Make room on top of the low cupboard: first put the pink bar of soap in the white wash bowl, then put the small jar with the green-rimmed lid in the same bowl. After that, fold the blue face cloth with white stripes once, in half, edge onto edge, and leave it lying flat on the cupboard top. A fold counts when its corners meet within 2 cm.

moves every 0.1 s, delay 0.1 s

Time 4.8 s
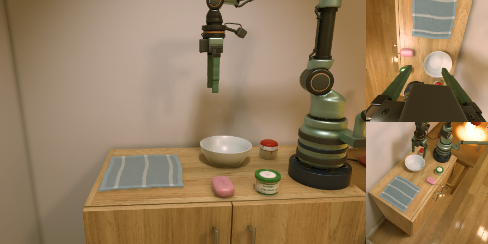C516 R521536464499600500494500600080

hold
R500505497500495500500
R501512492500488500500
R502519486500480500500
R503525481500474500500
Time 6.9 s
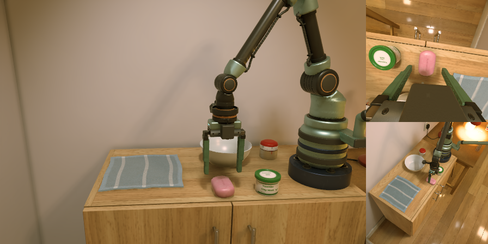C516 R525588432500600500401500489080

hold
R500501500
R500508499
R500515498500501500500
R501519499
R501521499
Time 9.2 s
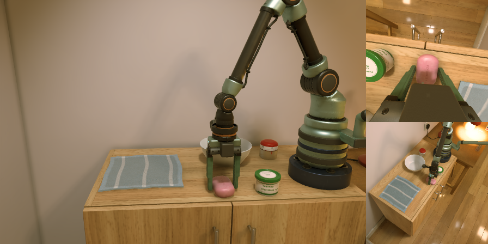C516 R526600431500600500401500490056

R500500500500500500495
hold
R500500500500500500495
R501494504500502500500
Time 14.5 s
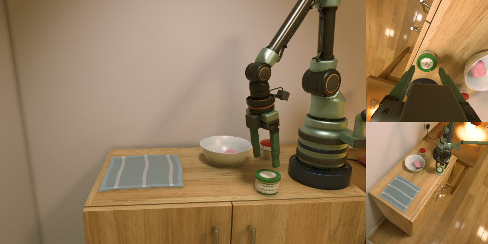C516 R555580430518598508458500591063

hold
hold
R500500501
R501502500500500500517
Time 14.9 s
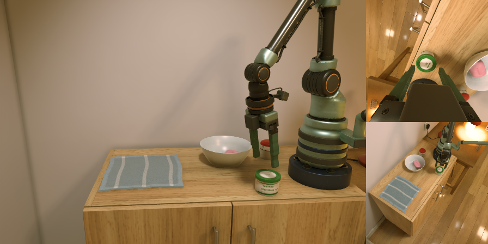C516 R554580430518598508458500591063

R502510500
R504519500500499499500
R506524501
R506525501500499500500
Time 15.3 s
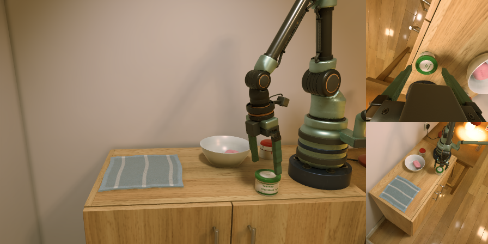C516 R555585430518598509458500591080

R505524502
R503521502
R502512501
hold
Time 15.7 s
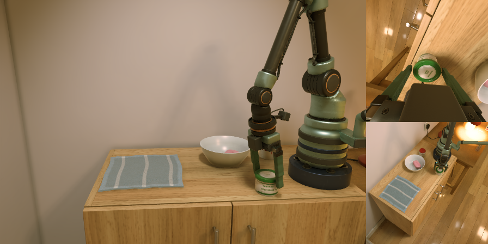C516 R557595431518598509457500590080

hold
hold
R500500500500500500496
hold
hold
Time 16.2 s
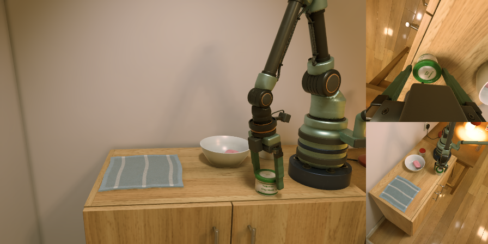C516 R557595431518598509457500590076

R500500500500500500496
hold
R500500500500500500496
hold
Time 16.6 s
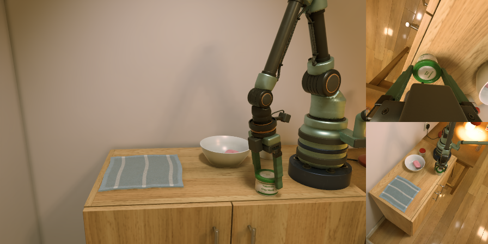C516 R557595431518598509457500590071

R500500500500500500496
R497494504500502500500
R494484511500505500500
R489474520499509500500
R486466526499513500500
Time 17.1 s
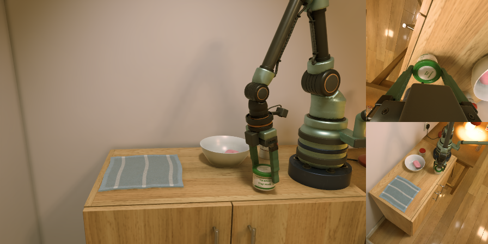C516 R555591435518598507462501592071

R483463530499515499500
R481467533500517499500
R478475537500519500500
R475483541500521500500
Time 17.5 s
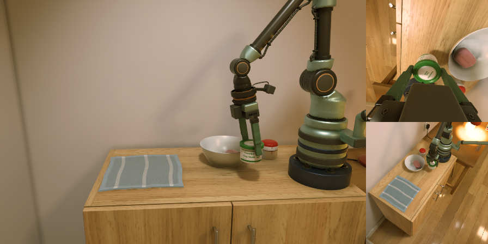C516 R547576452520598500487502599071

R474491542500521500500
R473497542501521500500
R472502544501522500500
R472505544502522500500
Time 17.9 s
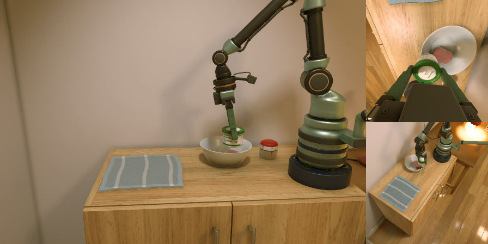C516 R536574472520598494518502598071

R474506540502519500500
R479506532502515500500
R486505520501510500500
R492502508
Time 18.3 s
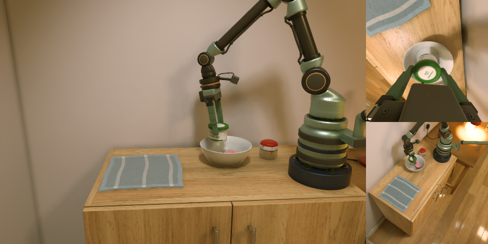C516 R529576486519598492539500592071

R497500501
R499500499
hold
R500505500
R500515500
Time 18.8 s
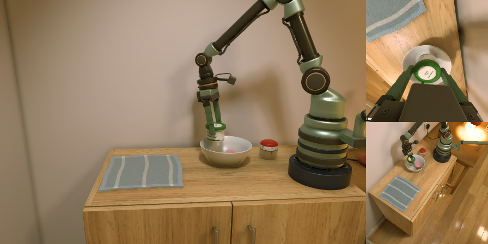C516 R528576487518598492540500592071

R501523500500501500500
R501527500
R501524500
R502519499
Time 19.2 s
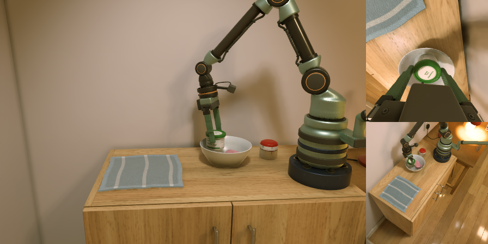C516 R528586487519598492541500591071

R504513499
R504510499
R504510498
R503510498
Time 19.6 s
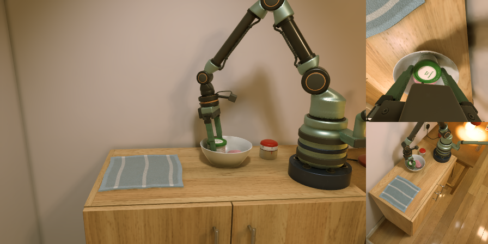C516 R529591486518598492541500591071

R502508499
hold
hold
R500500500
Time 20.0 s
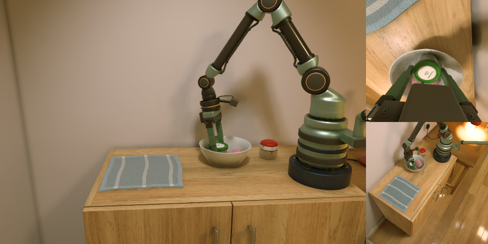C516 R530594486518598492541500591071

hold
R500500499500500500510
hold
hold
hold
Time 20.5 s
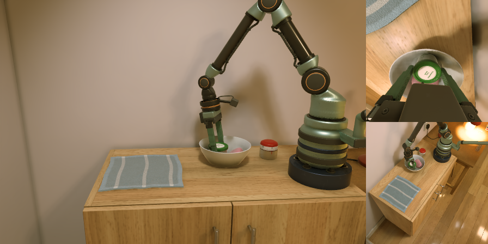C516 R530594486518598492541500591071

hold
hold
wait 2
R498493501
R495481502
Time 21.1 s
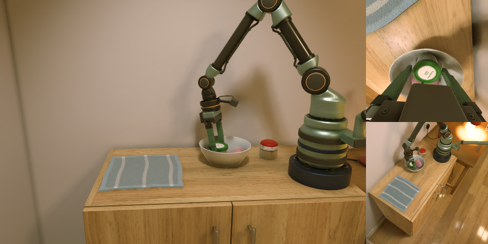C516 R530594486518598492541500591080

R487470504501502501500
R474466507502504503500
R461471510504507505500
R451483512505510506500
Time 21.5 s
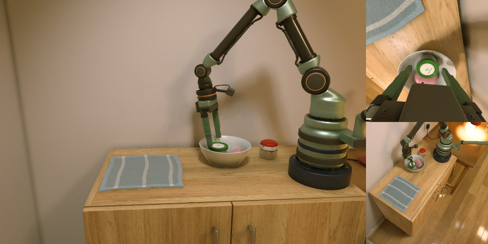C516 R525583488516598493543499590080

R446495513505512507500
R445504513504512508500
R450509511504510507500
R460511509503508506500
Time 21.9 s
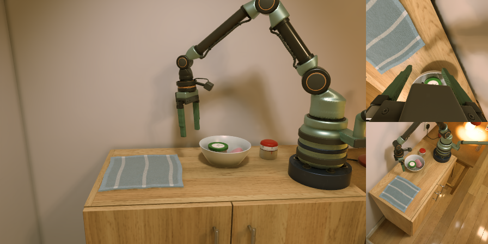C516 R503579493506600498557498582080

R474510506502506505500
R488505503
hold
hold
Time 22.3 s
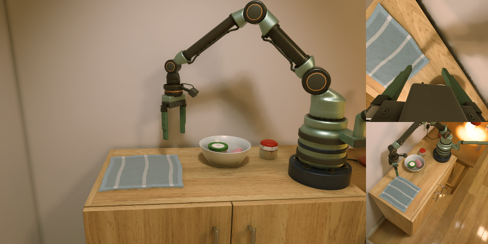C516 R491583496500600500564500577080

hold
R501510500500499500460
R501520500500499500460
R502525500500498500460
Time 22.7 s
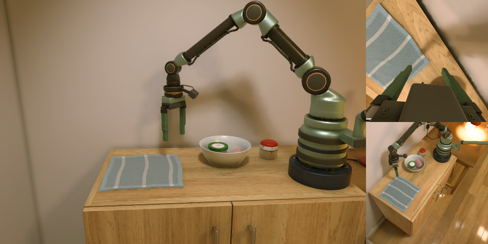C516 R492585496500600500563500577065

R502525501500498500476
R501524501
R501522501500499500500
R501518500
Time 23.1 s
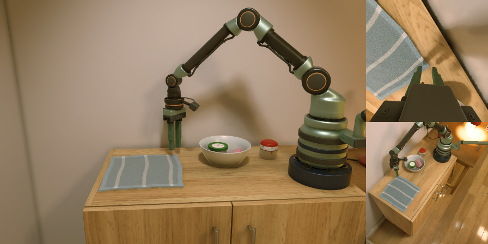C516 R492597496500600500562500579026

R500514500
R500512500
R500511500
R500507500
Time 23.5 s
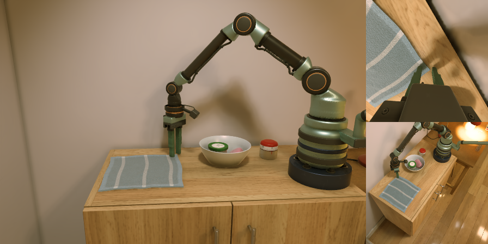C516 R492602496500600500561500579026

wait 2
R500505500500500500494
hold
R501505500500500500494
hold
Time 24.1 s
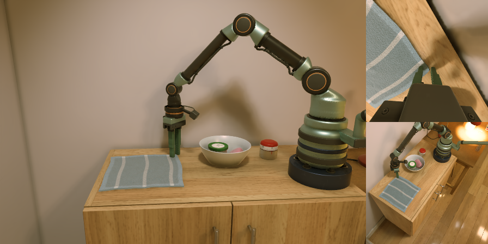C516 R492602496499600500561500579016

R502505500500500499494
hold
R502505500500501499497
hold
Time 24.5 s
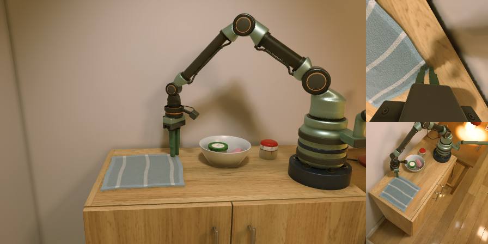C516 R492602496499600500561500579006

R502505500500500499497
hold
hold
hold
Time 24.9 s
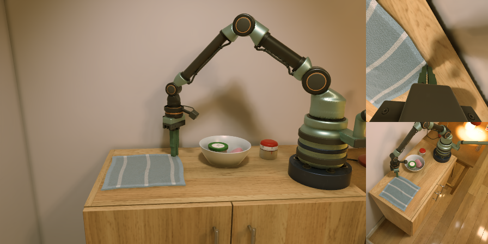C516 R492602496500600500561500579003

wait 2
R500491498500502500500
R497477495500503500500
R491462491500505500500
R486454487500507500500
R482453482500509499500
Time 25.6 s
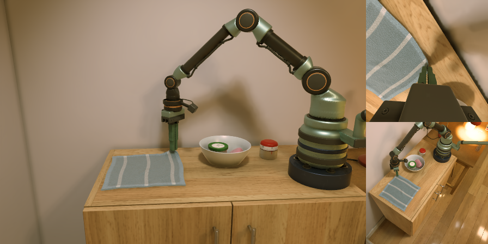C516 R489591493499600500565500576003

R478455479500511499500
R474461479500514500500
R472468481500516500500
R473478485500518500500
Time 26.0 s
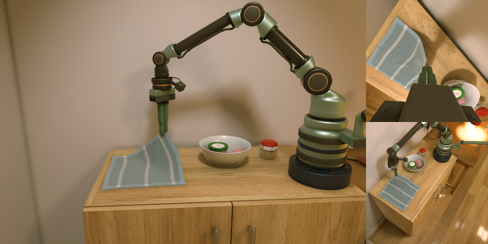C516 R480573485500600500578500563002

R474487490500519500500
R475494495500519501500
R477499498500519501500
R478504500500519502500
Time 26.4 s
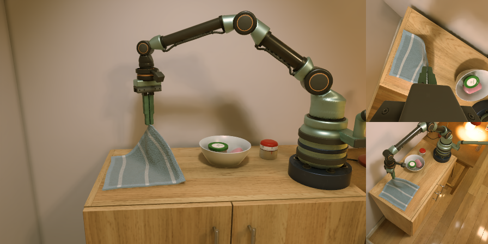C516 R469568481500600500592500540002

R478508501500519503500
R479512503500518504500
R479515505500518504500
R480517506500519505500
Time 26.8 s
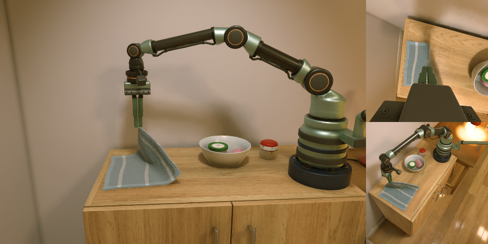C516 R460571482496600501599503514002

R481516506500518505500
R483513505500515504500
R487510503500511503500
R493506502500506502500
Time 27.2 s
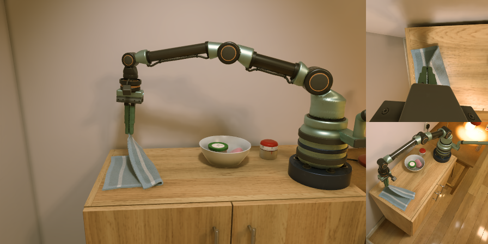C516 R453578484491600502599509490002

hold
hold
hold
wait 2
R496504501500504502500
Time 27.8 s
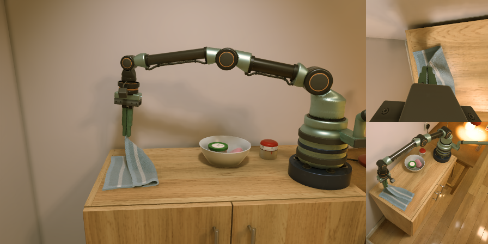C516 R452579485490599502599510487002

R492509503500507504500
R488515506500510506500
R485518508500512508500
R484519508499514509500
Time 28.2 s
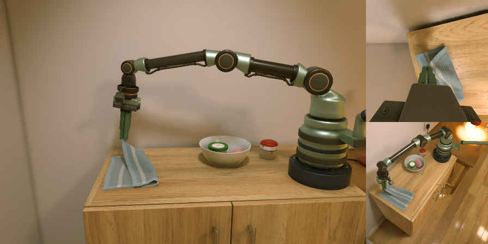C516 R447584487483598504595518474002

R484519509499514509500
R485520509499513509500
R485521509498513509500
R487519509498512508500
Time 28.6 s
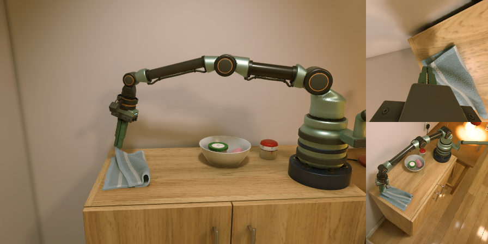C516 R441592490471596507585529456002

R489516508498510507500
R494510505499506504500
hold
hold
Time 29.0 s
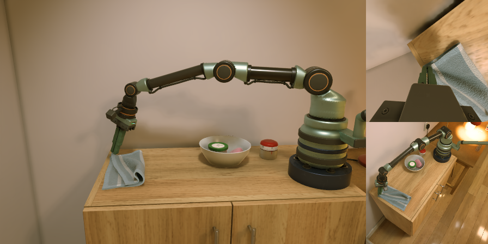C516 R438597493466594508578533447002

hold
R500500500500500500524
hold
hold
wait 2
